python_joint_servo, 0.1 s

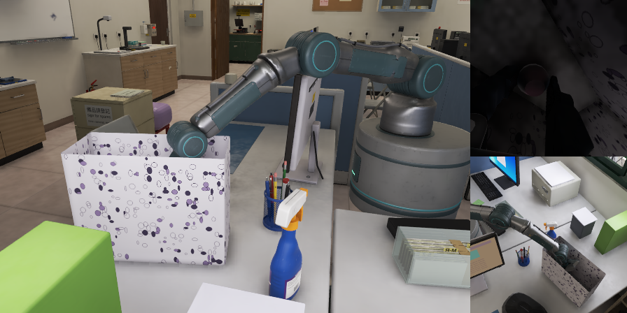R joints -42 73 51 -6 42 90, 634 520 38, 23 11 -97, 66 71 24, 52. Torso joints 244. Camera 272 1189 543, 25 -89 -37, -96 -27 1
arm.servo_j([-0.733, 1.281, 0.884, -0.108, 0.729, 1.565])
arm.gripper.move(0.052)
torso.move(0.244)

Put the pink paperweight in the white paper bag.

arm.servo_j([-0.732, 1.289, 0.881, -0.108, 0.726, 1.565])
arm.gripper.move(0.066)
